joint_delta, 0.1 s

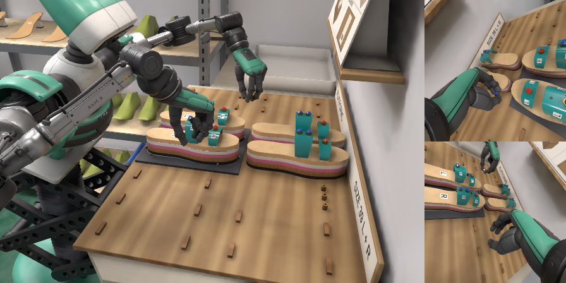R joints 119 73 -68 121 107 -77 2, 476 -183 185, 1 0 -100, 64 77 1, 19, tips 15 30 124, 23 63 125, 6 64 125, -10 40 66, -21 39 60. L joints 121 63 -81 112 94 -68 12, 555 159 142, 2 0 -100, -77 64 -2, 8, tips 15 -36 124, 24 -58 125, 6 -59 125, -10 -43 56, -22 -42 51. Torso joints 93. Base. Camera 666 -846 581, -18 84 -51, 98 21 0

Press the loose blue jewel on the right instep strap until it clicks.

R479552511478525488426501t501500500i500499500r500500500l500500500 L509527534578547471505492t500489496i499503499m500507497r500501500l501500500 B500500500
